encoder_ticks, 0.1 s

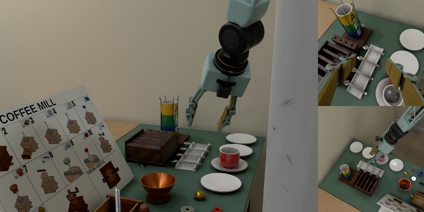R joints -13 39 115 -37 -9 49, 882 230 128, 52 22 -82, 9 -97 -21, 86. Torso joints 162. Base. Camera -204 278 454, 96 9 -25, 9 -100 -1
1901,2490,3352,1631,1940,2610,86,162,0,0,2048

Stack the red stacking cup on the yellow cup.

1910,2488,3365,1608,1919,2622,86,162,0,0,2048
